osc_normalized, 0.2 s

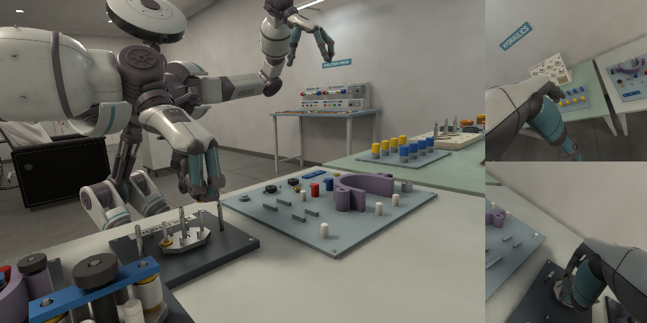R 620 -344 73, 6 -1 -100, 94 -33 6, 2, tips 24 41 133, 27 73 136, 9 55 79. L 538 379 348, 0 0 -100, -100 0 0, 119, tips 22 14 152, 30 -130 154, 6 -130 154. Camera 941 -677 241, -55 80 -23, 83 55 -7

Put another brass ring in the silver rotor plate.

[-0.006, -0.035, -0.033, 0.002, 0.006, -0.013, 1.00, 0.000, 0.000, 0.000, 0.000, 0.000, 0.000, 0.000, 0.000, 0.000, 0.000, 0.000, 0.000, 0.000, 0.000, 0.000, -1.00, 0.000, 0.000, 0.000, 0.000, 0.000, 0.000, 0.000, 0.000, 0.000]
